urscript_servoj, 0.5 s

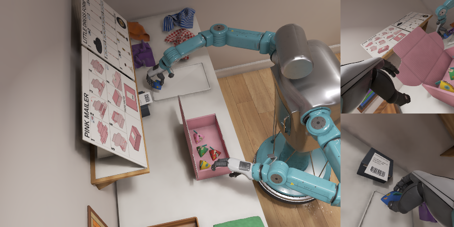R joints 102 39 -80 68 57 -71 49, 731 -318 875, 0 0 -100, 95 -30 0, 30, tips 15 25 124, 21 72 126, 4 67 125. L joints 78 98 -55 131 72 -23 26, 527 309 992, 52 -24 -82, -74 35 -57, 66, tips 15 -7 125, 21 -87 126, 4 -87 125. Torso joints 158. Base. Camera 681 882 2213, 1 -59 -80, -98 15 -12
servoj([1.7842, 0.6850, -1.3910, 1.1933, 0.9972, -1.2319, 0.8580]) # right
rq_move(175) # right
set_thumb([0.015, 0.025, 0.124]) # right
set_index([0.021, 0.072, 0.126]) # right
set_middle([0.004, 0.067, 0.125]) # right
servoj([1.3600, 1.7026, -0.9646, 2.2936, 1.2628, -0.4048, 0.4565]) # left
rq_move(80) # left
set_thumb([0.015, -0.007, 0.125]) # left
set_index([0.021, -0.087, 0.126]) # left
set_middle([0.004, -0.087, 0.125]) # left
set_torso([0.158])
set_base([0.000, 0.000, 0.0000])

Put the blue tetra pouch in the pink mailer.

servoj([1.7655, 0.8490, -1.3441, 1.6442, 1.1486, -1.2053, 0.6522]) # right
rq_move(220) # right
set_thumb([0.015, 0.030, 0.123]) # right
set_index([0.021, 0.069, 0.125]) # right
set_middle([0.004, 0.064, 0.125]) # right
servoj([1.3601, 1.7025, -0.9640, 2.2934, 1.2637, -0.4049, 0.4558]) # left
rq_move(79) # left
set_thumb([0.016, -0.006, 0.125]) # left
set_index([0.021, -0.088, 0.126]) # left
set_middle([0.004, -0.088, 0.125]) # left
set_base([0.000, 0.000, 0.0001])
